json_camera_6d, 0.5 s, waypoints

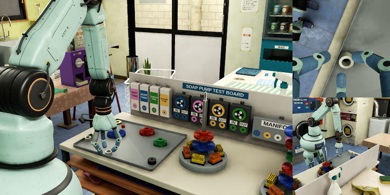R -158 198 1181, 2 95 32, 64 -26 72, 41, tips 0 -28 146, 24 14 147, -25 14 147. Base. Camera 1359, -2 -95 -33
{"arm": {"position": [-0.158, 0.198, 1.181], "rotation": [-0.765, -0.194, 0.615, 0.644, -0.255, 0.721], "gripper": 0.041, "thumb": [0.000, -0.028, 0.146], "index": [0.024, 0.014, 0.147], "middle": [-0.025, 0.014, 0.147]}, "base": [0.000, 0.000, 0.000]}

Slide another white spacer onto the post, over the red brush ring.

{"arm": {"position": [-0.158, 0.213, 1.186], "rotation": [-0.765, -0.194, 0.614, 0.644, -0.257, 0.721], "gripper": 0.041, "thumb": [0.000, -0.028, 0.146], "index": [0.025, 0.014, 0.147], "middle": [-0.025, 0.015, 0.147]}, "base": [0.000, 0.000, 0.000]}
